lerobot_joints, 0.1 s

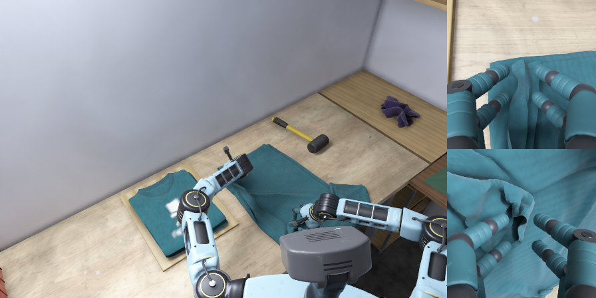R joints 92 26 -102 102 -106 58 -138, 496 12 944, 29 28 -91, 71 57 41, 27, tips 19 -22 132, 19 21 131, -19 21 131, -19 -21 131. L joints 89 32 -108 60 -123 59 -3, 714 331 944, 54 36 -76, 65 -75 11, 26, tips 19 21 131, 19 -21 131, -19 -21 131, -19 21 131. Torso joints 718. Base. Camera -247 106 2049, 69 17 -71, 20 -98 -5
{"right_j1.pos": 91.9, "right_j2.pos": 26.4, "right_j3.pos": -102.3, "right_j4.pos": 102.5, "right_j5.pos": -105.8, "right_j6.pos": 58.4, "right_j7.pos": -137.6, "right_grip.pos": 24, "right_thumb_x.pos": 18.6, "right_thumb_y.pos": -21.7, "right_thumb_z.pos": 131.5, "right_index_x.pos": 18.6, "right_index_y.pos": 21.1, "right_index_z.pos": 130.7, "right_middle_x.pos": -18.6, "right_middle_y.pos": 20.7, "right_middle_z.pos": 131.0, "right_ring_x.pos": -18.6, "right_ring_y.pos": -21.0, "right_ring_z.pos": 130.8, "left_j1.pos": 89.1, "left_j2.pos": 32.1, "left_j3.pos": -107.5, "left_j4.pos": 59.8, "left_j5.pos": -122.6, "left_j6.pos": 58.6, "left_j7.pos": -3.1, "left_grip.pos": 23, "left_thumb_x.pos": 18.7, "left_thumb_y.pos": 21.4, "left_thumb_z.pos": 131.2, "left_index_x.pos": 18.6, "left_index_y.pos": -20.9, "left_index_z.pos": 131.4, "left_middle_x.pos": -18.6, "left_middle_y.pos": -21.5, "left_middle_z.pos": 131.4, "left_ring_x.pos": -18.6, "left_ring_y.pos": 21.2, "left_ring_z.pos": 131.0, "t1.pos": 717.7, "forward.pos": 0.0, "left.pos": 0.0, "turn_left.pos": 0.0}

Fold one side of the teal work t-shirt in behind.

{"right_j1.pos": 90.7, "right_j2.pos": 26.2, "right_j3.pos": -103.0, "right_j4.pos": 101.8, "right_j5.pos": -107.2, "right_j6.pos": 56.8, "right_j7.pos": -138.3, "right_grip.pos": 24, "right_thumb_x.pos": 18.6, "right_thumb_y.pos": -21.4, "right_thumb_z.pos": 131.4, "right_index_x.pos": 18.6, "right_index_y.pos": 21.0, "right_index_z.pos": 130.7, "right_middle_x.pos": -18.6, "right_middle_y.pos": 20.6, "right_middle_z.pos": 131.1, "right_ring_x.pos": -18.6, "right_ring_y.pos": -21.7, "right_ring_z.pos": 130.6, "left_j1.pos": 88.3, "left_j2.pos": 31.8, "left_j3.pos": -107.7, "left_j4.pos": 59.1, "left_j5.pos": -122.9, "left_j6.pos": 57.7, "left_j7.pos": -2.9, "left_grip.pos": 23, "left_thumb_x.pos": 18.7, "left_thumb_y.pos": 21.3, "left_thumb_z.pos": 131.2, "left_index_x.pos": 18.6, "left_index_y.pos": -21.7, "left_index_z.pos": 131.5, "left_middle_x.pos": -18.6, "left_middle_y.pos": -21.6, "left_middle_z.pos": 131.5, "left_ring_x.pos": -18.6, "left_ring_y.pos": 21.1, "left_ring_z.pos": 131.0, "t1.pos": 717.6, "forward.pos": -0.1, "left.pos": 0.1, "turn_left.pos": 0.0}
